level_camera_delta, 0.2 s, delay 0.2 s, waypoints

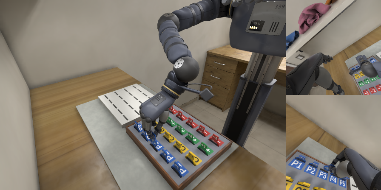R 24 359 339, -5 100 -3, -88 -6 -47, 0, tips 15 40 124, 16 55 125, 6 45 64, -10 42 57, -22 41 52. L 181 -3 311, 0 100 0, 78 0 63, 96, tips 15 12 123, 21 -106 124, 4 -106 125, -13 -107 122, -28 -104 102. Base. Camera 1325, -1 53 85, 100 3 0

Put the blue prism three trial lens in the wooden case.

R499506501500500499500t500508497i501493497m500500500r500501500l501499501 L500500501 B500500500
